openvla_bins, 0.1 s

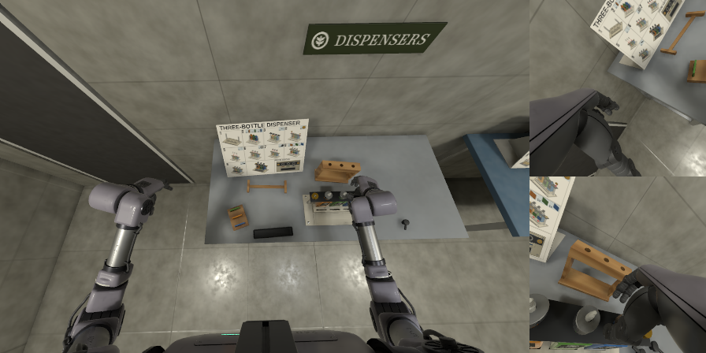R 395 61 786, 0 36 93, 33 -88 34, 45, tips 15 16 124, 23 76 125, 5 77 125, -11 40 66, -27 38 59. L -411 90 691, -22 56 80, -24 77 -60, 96, tips 15 12 123, 26 -105 124, 5 -106 125, -16 -106 122, -40 -102 103. Base. Camera 917, 0 -36 -93

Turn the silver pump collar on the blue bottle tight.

137 133 126 128 128 128 115 128 127 128 128 128 128 128 128 128 128 128 128 128 128 128 128 128 128 128 128 128 255 128 128 128 128 128 128 128 128 128 128 128 128 128 128 128 128 128 128
